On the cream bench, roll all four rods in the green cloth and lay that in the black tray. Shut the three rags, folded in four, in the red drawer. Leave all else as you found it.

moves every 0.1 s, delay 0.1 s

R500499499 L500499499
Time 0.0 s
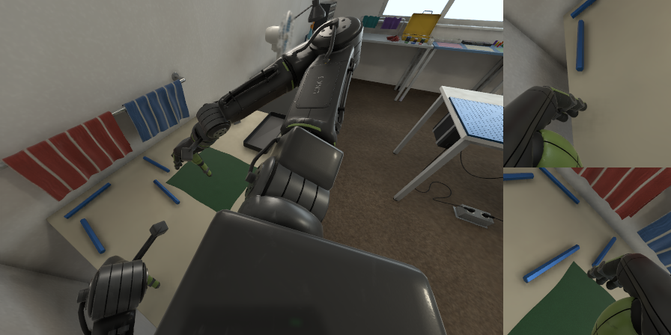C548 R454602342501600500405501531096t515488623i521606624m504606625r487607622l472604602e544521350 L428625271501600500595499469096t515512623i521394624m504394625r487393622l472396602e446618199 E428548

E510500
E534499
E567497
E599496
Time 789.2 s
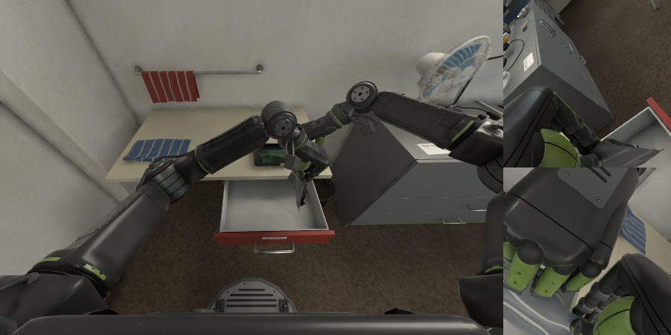C549 R545597349497600498400497501000t516532624i521546624m504544624r487547622l472549609e612547291 L544597325503600503400503501001t514469624i521454624m504452626r487451622l472451609e451578308 E500549

hold
L499499499
hold
hold
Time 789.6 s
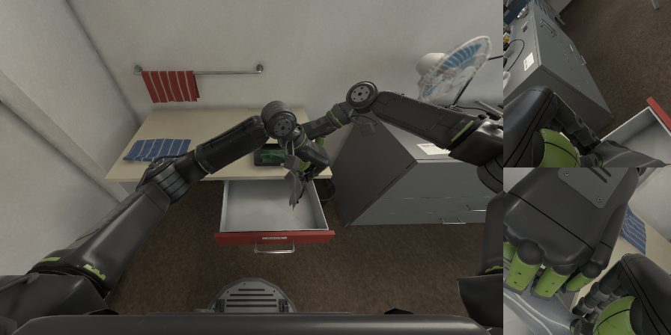C549 R545597349497600498400497501000t516532624i521546624m504544624r487547622l472549609e612547291 L544597325503600503400503501001t514469624i521454624m504452626r487451622l472451609e451578308 E500549

hold
hold
hold
hold
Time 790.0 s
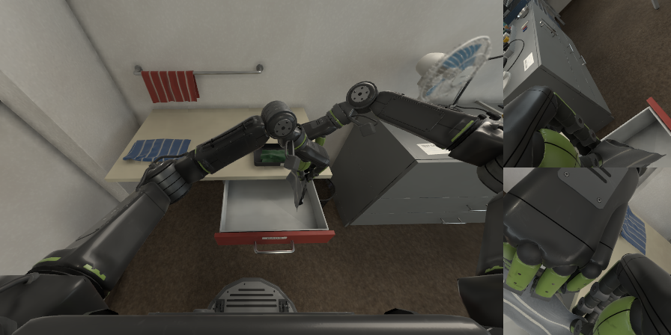C549 R545597349497600498400497501000t516532624i521546624m504544624r487547622l472549609e612547291 L544597325503600503400503501001t514469624i521454624m504452626r487451622l472451609e451578308 E500549

hold
hold
hold
hold
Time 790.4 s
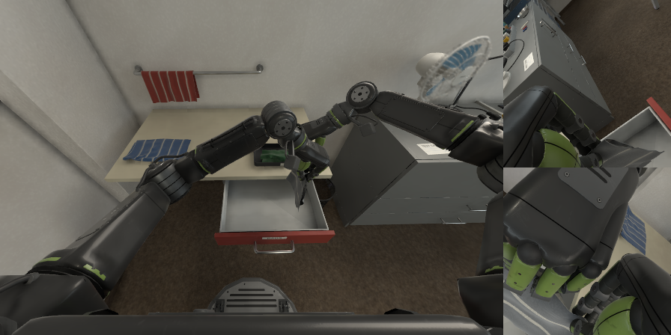C549 R545597349497600498400497501000t516532624i521546624m504544624r487547622l472549609e612547291 L544597325503600503400503501001t514469624i521454624m504452626r487451622l472451609e451578308 E500549

hold
hold
hold
hold
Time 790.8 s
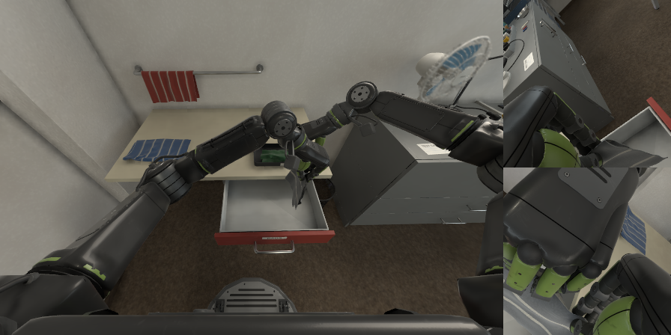C549 R545597349497600498400497501000t516532624i521546624m504544624r487547622l472549609e612547291 L544597325503600503400503501001t514469624i521454624m504452626r487451622l472451609e451578308 E500549

hold
hold
hold
hold
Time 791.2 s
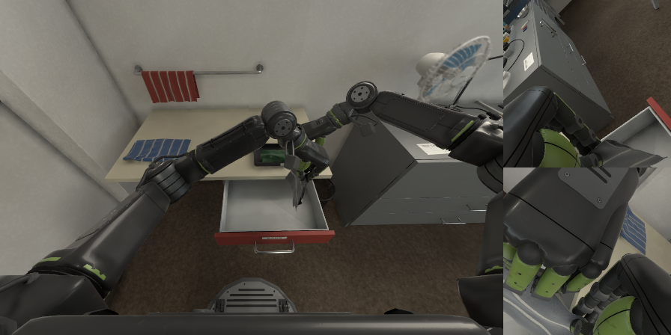C549 R545597349497600498400497501000t516532624i521546624m504544624r487547622l472549609e612547291 L544597325503600503400503501001t514469624i521454624m504452626r487451622l472451609e451578308 E500549

hold
hold
hold
hold
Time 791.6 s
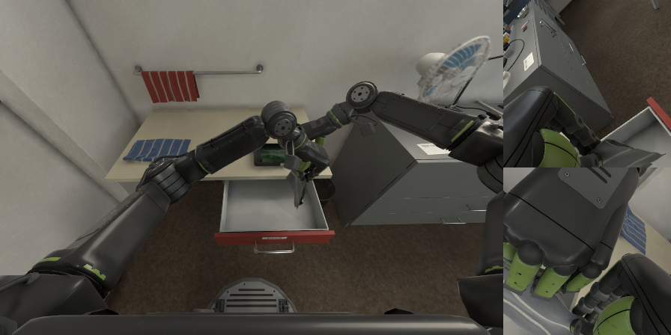C549 R545597349497600498400497501000t516532624i521546624m504544624r487547622l472549609e612547291 L544597325503600503400503501001t514469624i521454624m504452626r487451622l472451609e451578308 E500549

hold
hold
hold
hold
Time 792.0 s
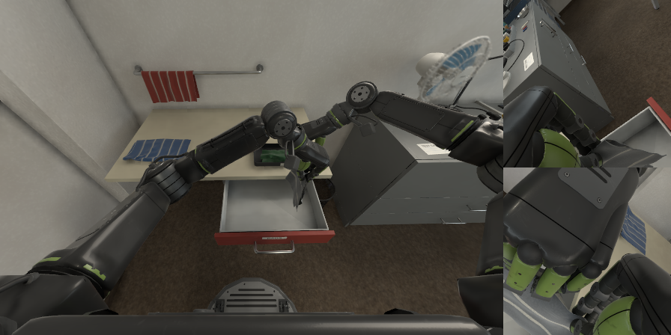C549 R545597349497600498400497501000t516532624i521546624m504544624r487547622l472549609e612547291 L544597325503600503400503501001t514469624i521454624m504452626r487451622l472451609e451578308 E500549

hold
R502501498 L502501497
R505504496 L505504496
R508507495501499499500 L509507495501499501500e505496501
R510510495 L511510495e505491503
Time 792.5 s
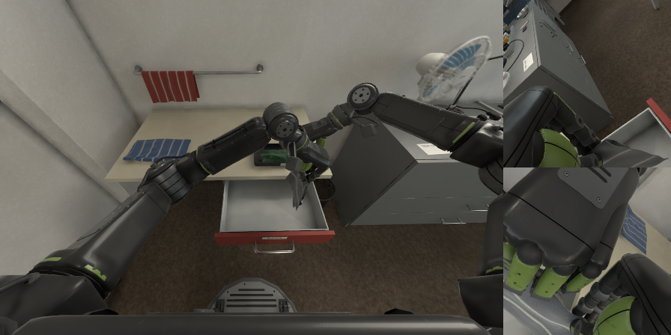C549 R546598348497600498400497501000t516532624i521546624m504544624r487547622l472549609e613547290 L545598325503600503400503501001t514469624i521454624m504452626r487451622l472451609e452578308 E500549

R513514494501498499500 L513513494501498501500e506490503
R513517494501498499500 L515515493501498501500e508492502
R513518494501499499500 L515517494e509492502
R512518495501499499500 L513518496501499500500e507494501
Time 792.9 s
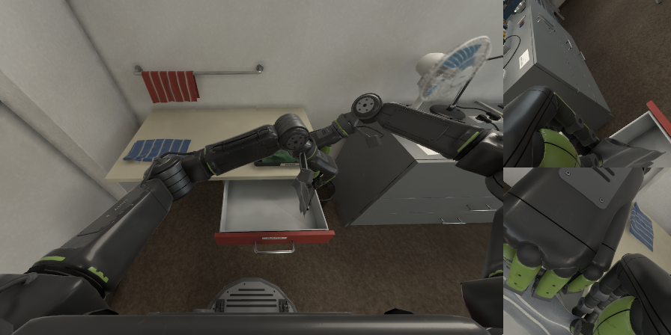C549 R552605346498600499400498498000t516532624i521546624m504544624r487547622l472549609e615550287 L551605323500600504400500499001t514469624i521454624m504452626r487451622l472451609e455575309 E500549

R511519497501499498500 L511519497501499500500e508494501
R509521498 L510520498e508496500
R508521499500500498500 L509521499e508496500
R507521499 L508522499501500499500e506499499
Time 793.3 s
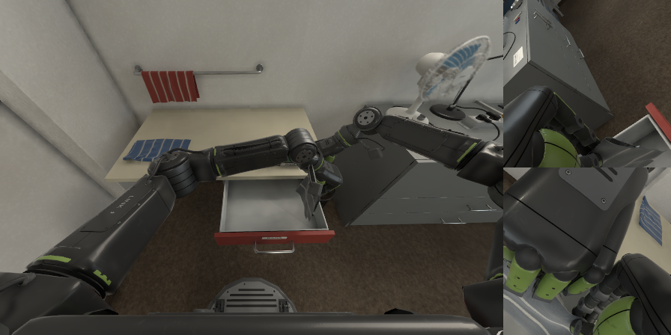C549 R557614345500600500400500497000t516532624i521546624m504544624r487547622l472549609e617553285 L557613322500600505400500498001t514469624i521454624m504452626r487452622l472451609e458572309 E500549

R506521499500500499500 L506522499501500498500e506505498
R506521499500500499500 L505522499500500498500
R504519500 L504520500
R503517500501500499500 L503517499500500498500
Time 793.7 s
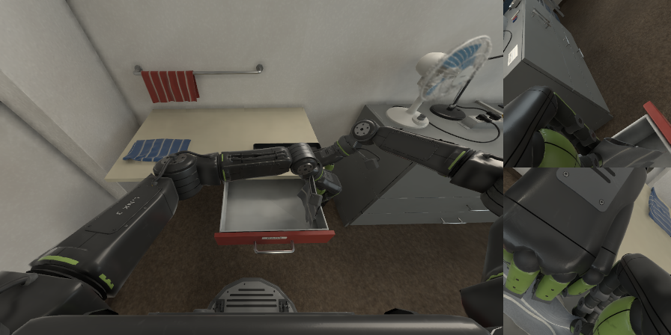C549 R560624345502600500400502497000t516532624i521546624m504544624r487547622l472549609e617556285 L560624322501600505400502498001t514469624i521454624m504452626r487453622l472451609e460574309 E500549

R502512500 L502513499
R501508499500500499500 L500508499
R500503499 L500503499
hold
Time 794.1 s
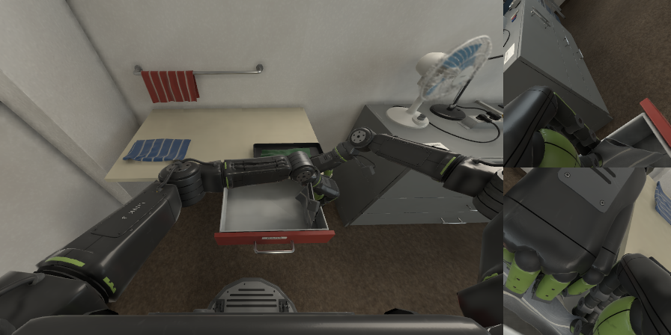C549 R562630345503600500400503497000t516532624i521546624m504544624r487547622l472549609e616559285 L561630322503600505400503498001t514469624i521454624m504452626r487453622l472451609e461578307 E500549

hold
hold
hold
hold
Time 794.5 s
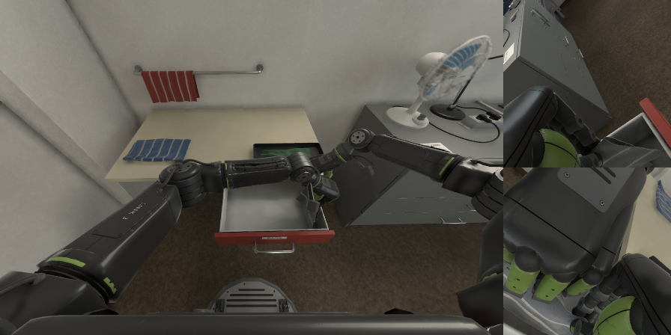C549 R562630345503600500400503497000t516532624i521546624m504544624r487547622l472549609e616559285 L562630322503600505400503498001t514469624i521454624m504452626r487453622l472451609e461578307 E500549

R498498499
R498497499
hold
hold
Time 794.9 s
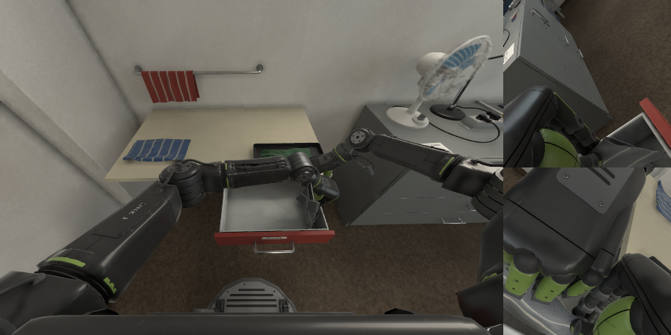C549 R562630345503600500400503498000t516532624i521545624m504544624r487547622l472549609e616559285 L562630322503600505400503498001t514469624i521454624m504452626r487453622l472451609e461578307 E500549

hold
hold
hold
R499499499
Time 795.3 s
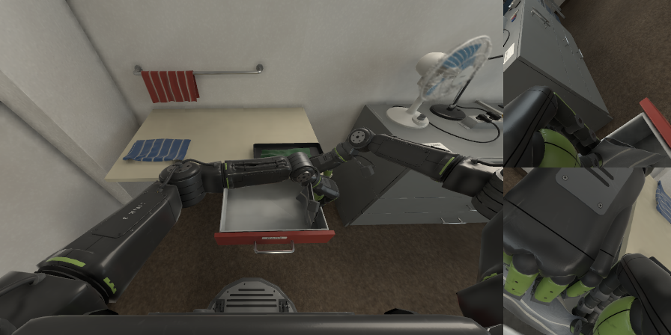C549 R562630345503600500400503497000t516532624i521545624m504544624r487547622l472549609e616559285 L561630322503600505400503498001t514469624i521454624m504452626r487453622l472451609e461578307 E500549

hold
hold
hold
hold
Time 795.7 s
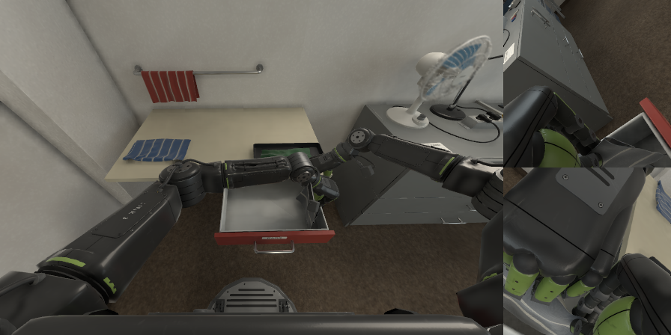C549 R562630345503600500400503497000t516532624i521545624m504544624r487547622l472549609e616559285 L561630322503600505400503498001t514469624i521454624m504452626r487453622l472451609e461578307 E500549

R499501499500500499500 L499501499500500499500
R499504499 L498505499
R498509499500500498500 L498509499500500498500
R497511499500500498500 L498511499501500497500
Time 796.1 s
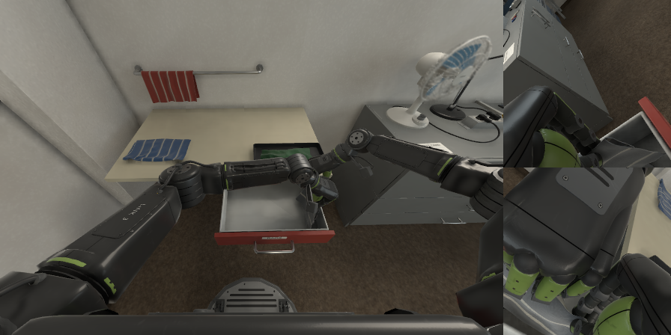C549 R562632345504600500400504498000t516532624i521546624m504544624r487547622l472549609e616560286 L561632322504600505400504498001t514469624i521454624m504452626r487453622l472451609e461579307 E500549

R494513499500500497500e494501506 L494513499501500497500
R491513499501500495500 L490513499500500496500
R487510500501500495500 L486511498500500495500
R483508499500500496500 L483509498500500495500
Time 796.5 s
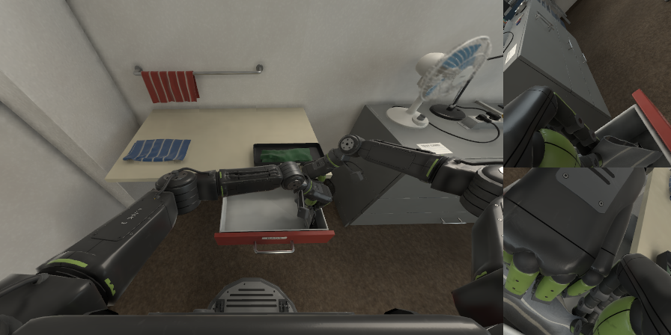C549 R559638345510599501401510497000t516532624i521546624m504544624r487547622l472549609e613561288 L559638322510599505401510498001t514469624i521454624m504452626r487453622l472451609e457584305 E500549

R482507498500500496500 L483508499500500496500
R483508498500500496500 L483508499500500497500
R484508499501500496500 L483508498500500497500
R484509499501500496500 L483509499500500496500
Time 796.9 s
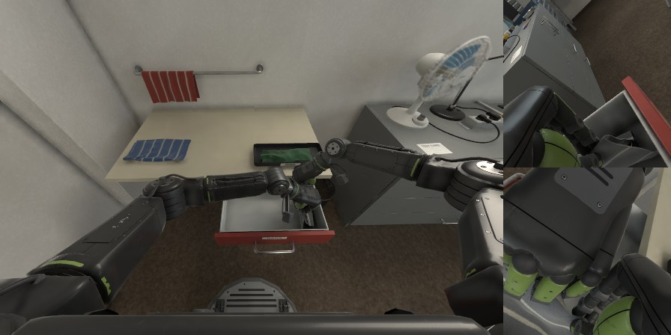C549 R552642345516599500401516498000t516532624i521546624m504544624r487547622l472549609e609562292 L552642322515599505401516498001t514469624i521454624m504452626r487453622l472451609e448588303 E500549

R483508499500500497500 L483509499500500496500e482505497
R483508499500500497500 L483509499501500497500
R484509498500500497500 L484509499501500497500
R484509498500500497500e486501510 L485509498500500496500
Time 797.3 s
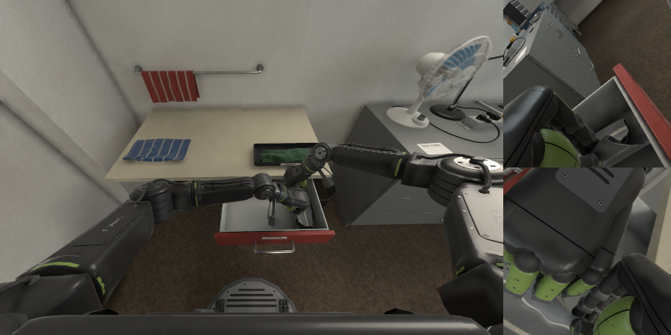C549 R545646345521598501402521497000t516532624i521546624m504544624r487547622l472549609e604563296 L545646322521598506402521498001t514469624i521454624m504452626r487453622l472451609e440591302 E500549

R485508499501500497500 L485508498
R487506499501500498500 L487507499500500498500
R491505498500500498500 L491505499500500498500
R494503499 L494503499
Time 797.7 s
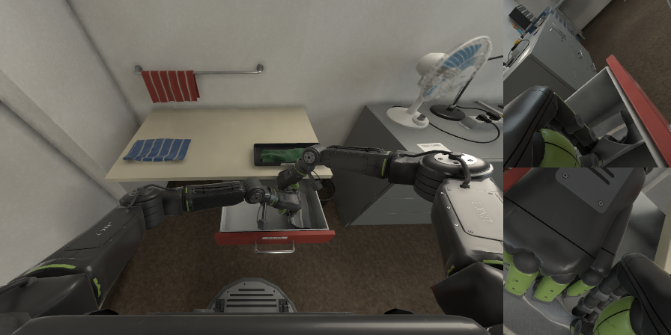C549 R540650345525597501403525498000t516532624i521546624m504544624r487547622l472549609e599563300 L540650321525597506403525498001t514468624i521453624m504452626r487453622l472451609e434593299 E500549

R496501499 L496501499500500499500
L498500499
hold
hold
hold
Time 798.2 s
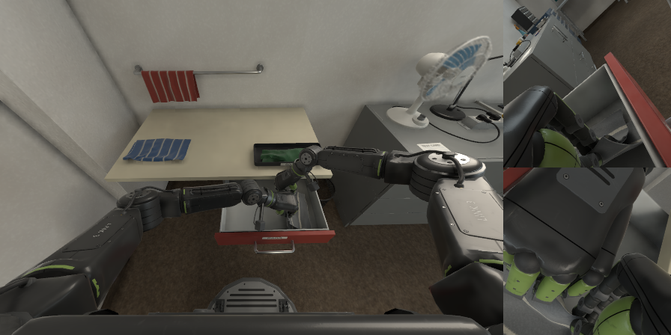C549 R539651345526597501403526498000t516532624i521546624m504544624r487547622l472549609e597564301 L539651321526596506403526498001t514468624i521453624m504452626r487453622l472451609e432594298 E500549

R498500500500500499500 L498500499
R495502500 L495502499
R492504499500500499500 L492504499500500499500
R490506499500500498500 L490506499500500498500
R488507499500500498500 L488507499500500498500
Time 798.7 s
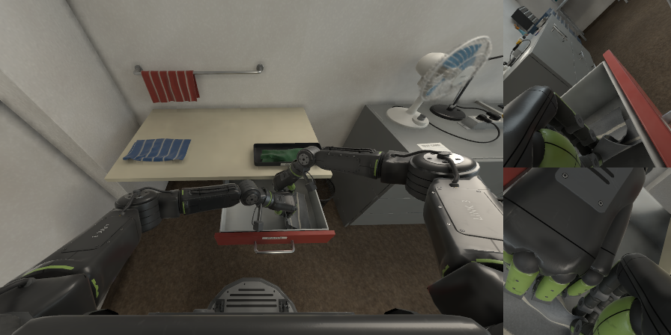C549 R537652345527596501404527497000t516532624i521546624m504544624r487547622l472549609e595565302 L537652321526596506404527497001t514468624i521453624m504452626r487453622l472451609e431595298 E500549

R487508499500500498500 L487508499500500498500
R487508499501500498500 L487508499501500497500
R486508499501500498500 L486509499
R486508499500500497500 L486508499500500498500
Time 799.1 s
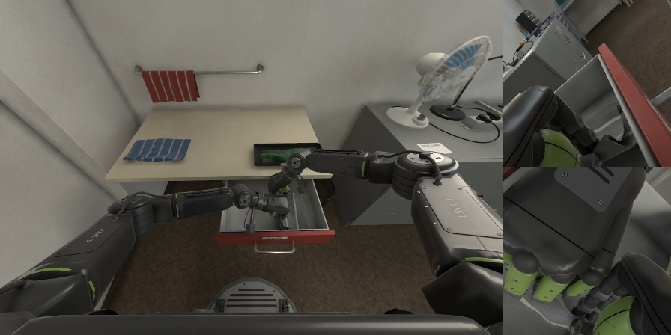C549 R532656345530595501405530497000t516532624i521546624m504544624r487547622l472549609e590567304 L532656321530595506405530498001t514468624i521453624m504452626r487453622l472451609e427597295 E500549

R486508499500500497500 L486508499500500497500
R486508498500500498500e483502506 L486509499
R486507498 L486508499500500498500
R487505499501500499500 L487505499
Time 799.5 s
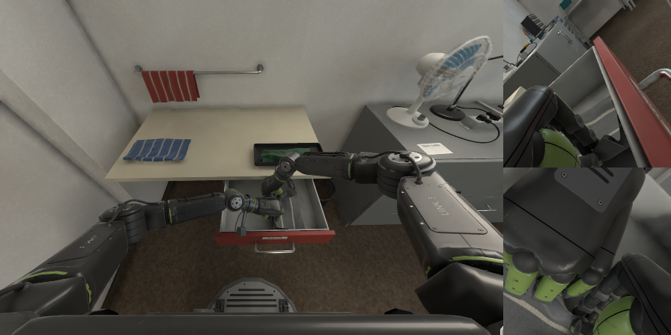C549 R527660344533594501406533497000t516532624i521546624m504544624r487547622l472549609e583569307 L527660321533594506406533498001t514468624i521453624m504452626r487453622l472451609e422600291 E500549

R489503499 L489503498
R491501499 L492501499
R494500499 L494501499
R497500499
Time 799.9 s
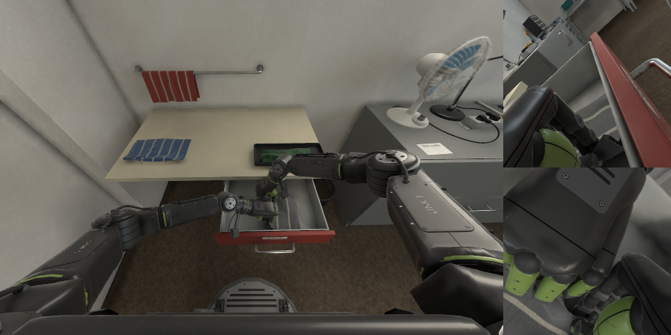C549 R522662345534594501406534498000t516532624i521546624m504544624r487547622l472549609e579570308 L522662321534594506406534498001t514468624i521453624m504452626r487453622l472451609e419601288 E500549

L499499499
R500499499
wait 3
R501499499
hold
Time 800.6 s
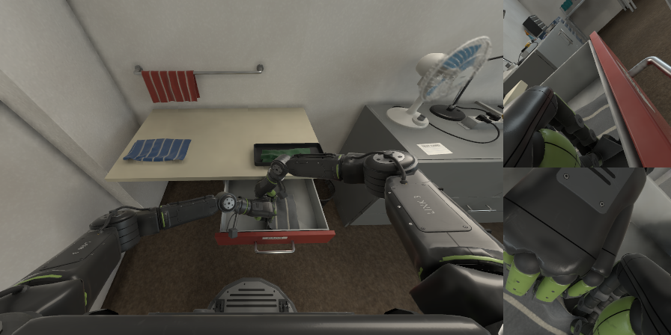C549 R521662345534594501406534498000t516532624i521546624m504544624r487547622l472549609e578570308 L521663321534594506406534498001t514468624i521453624m504452626r487453622l472451609e419601287 E500549

hold
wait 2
R499499499t501521493i498491496m500498499r500502500l500502500 L499499499t503478492i499510495m500506496r500498500l500498500
R498499499500500501500t500510497i500506502m500509501r500507500l498509501 L497498499500500501500t502490497i500495501m499494499r499489501l498491501
R497498499t499497500i500517502m500522502r500516500l499519501 L496498499t501503500i500484502m500484500r500485501l499481501
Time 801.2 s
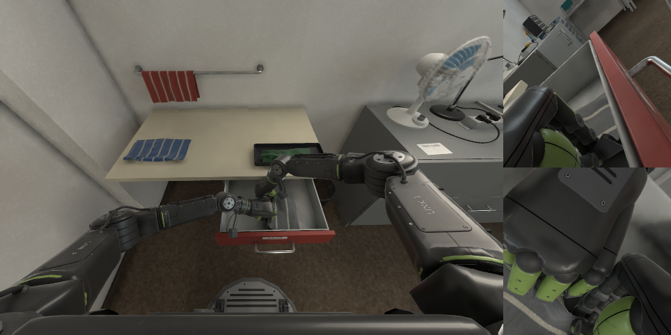C549 R521662344534594501406534498000t516532624i520546624m504544624r487548622l472550609e578570308 L521663321534594506406534498001t514468624i521452625m504452626r487452622l472450609e419601287 E500549

R497498499500500501500t499491501i501520502m500524502r500518500l500521500 L497498499500500501500t501509501i500481501m500481501r500483500l500480500
R496498499t499486502i500520499m500518500 L497499499t500513502i499482500m501486499r501490499
R497499499500500501500t500492501i500512499r500509500 L497498499500500501500t500508501i500489499m500491499r501491499l501493499
R497498499i500505499r500506500 L497498499i500496499r500494500l501497499
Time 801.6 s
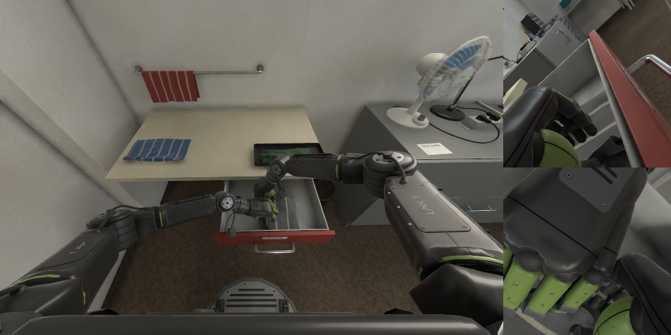C549 R519662344533594501406533498028t515524624i521567626m504569625r487566622l472571610e578571308 L519662321533594506406533497028t515475624i521432626m504433625r487435622l472430610e417600288 E500549

R497498499500500501500 L498498499500500501500
R497498499500500501500 L497499499
R498499499 L497499499501500501500
hold
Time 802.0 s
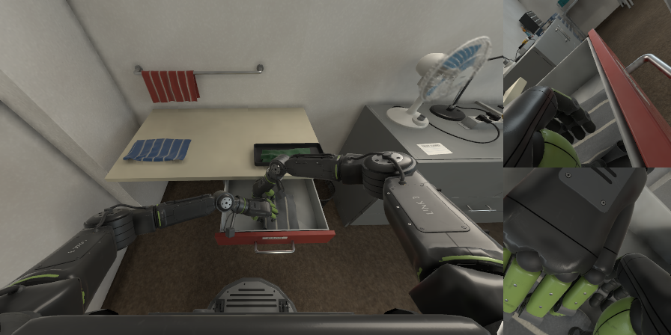C549 R518662344532595501405532498032t515523624i521570625m504570625r487571622l472572610e578571308 L518662321531595506405532497032t515477624i521430625m504430625r487430622l472428609e416600288 E500549

R499498499
L500498499
hold
R499499499500500501500 L499499499
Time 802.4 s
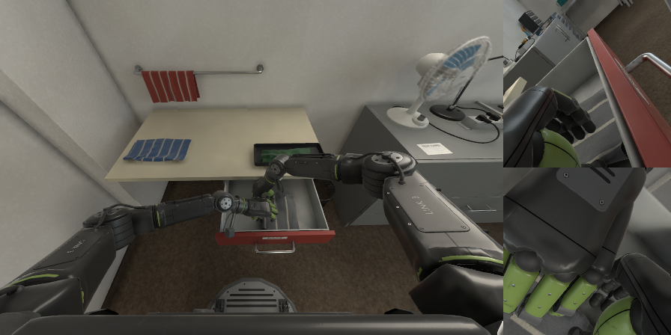C549 R518662344531595501405531498032t515523624i521570625m504570625r487571622l472572610e578571308 L518662321531595507405531498032t515477624i521430625m504430625r487430622l472428609e416599288 E500549

R497499499500500502500 L497499499499500502500
R493498499500500503500 L493498499499500503500
R488496499500500506500 L489495499500501505500e494487507
R485494498500500508500 L486493498500501507500
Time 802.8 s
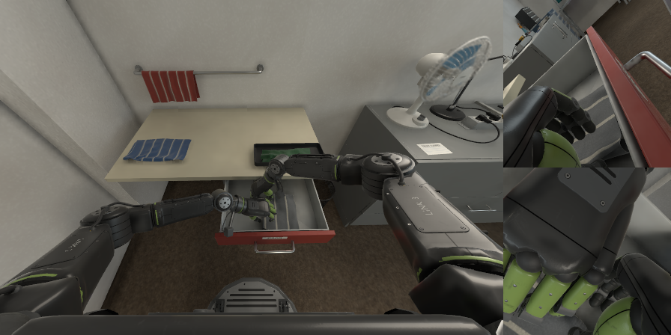C549 R515662344528596501404528497032t515523624i521570625m504570625r487571622l472572610e577572308 L515662321528596506404528497032t515477624i521430625m504430625r487430622l472428609e415598288 E500549

R486488498500500508500 L485487499500500508500
R487482498500500508500 L486483499500499508500
R490477499500500508500 L490478498500500508500
R494475499500500507500e509492500 L495476498499500507500
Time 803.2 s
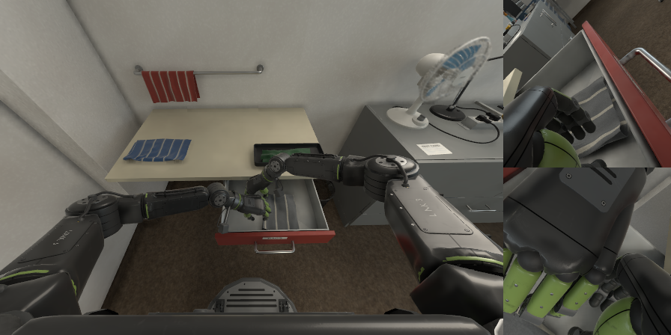C549 R509656344516599501401516497032t515523624i521570625m504570625r487571622l472572610e579573307 L508656321516599506401516497032t515477624i521430625m504430625r487430622l472428609e411590292 E500549

R498474499500500506500e510490500 L498475499499500506500
R499474499499500505500e510491499 L499474500500500506500
R499474499499500505500e510492498 L500474499500500505500
R499474499500500505500 L500475499500500504500
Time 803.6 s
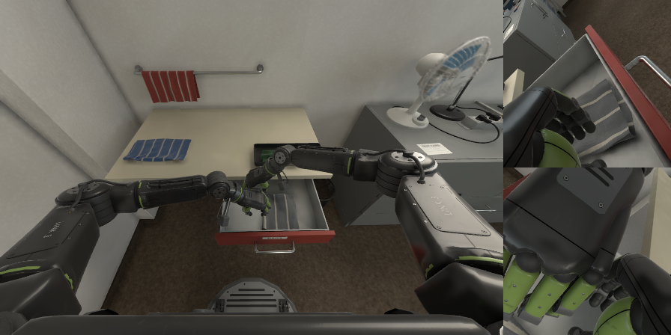C549 R507645344507600500400507497032t515523624i521570625m504570625r487571622l472572609e584568307 L507646321507600505400507497032t515477624i521430625m504430625r487430622l472428609e410583295 E500549

R503474499500500504500 L497475499500500503500
R506475498500500503500 L495476498
R510477498500501503500 L491477499499500501500
R514478498500501503500 L488478499
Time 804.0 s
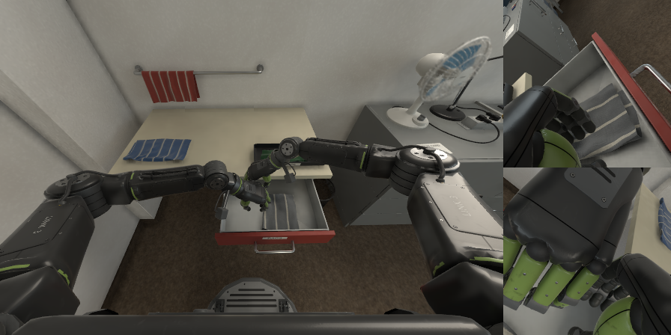C549 R509634344501600500400501498032t515523624i521570625m504570625r487571622l472572609e589565305 L505636321503600505400503497032t515477624i521430625m504430625r487430622l472428609e408578297 E500549

R517481498500501502500 L485479500499499500500
R519483497500501502500 L483482500
R521485497e517493491 L481484500499499500500
R522487497500501501500e516493491 L481485499
